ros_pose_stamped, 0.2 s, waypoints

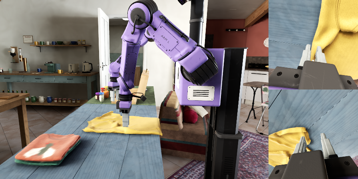R 537 -234 902, 0 1 -100, -47 -88 -1, 42. L 394 102 861, 0 0 -100, 5 -100 0, 17. Base. Camera 223 940 1197, 15 -97 -19, -99 -15 0
right_pose: {position: {x: 0.5370, y: -0.2343, z: 0.9020}, orientation: {x: -0.970, y: 0.242, z: 0.000, w: 0.003}}
right_gripper: {position: 0.0418}
left_pose: {position: {x: 0.3935, y: 0.1020, z: 0.8605}, orientation: {x: 1.000, y: 0.026, z: 0.000, w: 0.000}}
left_gripper: {position: 0.0169}
base: {forward: 0.0000, left: 0.0000, turn_left: 0.000}

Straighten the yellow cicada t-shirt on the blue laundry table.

right_pose: {position: {x: 0.5370, y: -0.2345, z: 0.9015}, orientation: {x: -0.970, y: 0.242, z: 0.000, w: 0.003}}
left_pose: {position: {x: 0.3794, y: 0.0921, z: 0.8421}, orientation: {x: 0.999, y: 0.034, z: -0.001, w: 0.000}}
base: {forward: -0.0001, left: -0.0001, turn_left: 0.000}
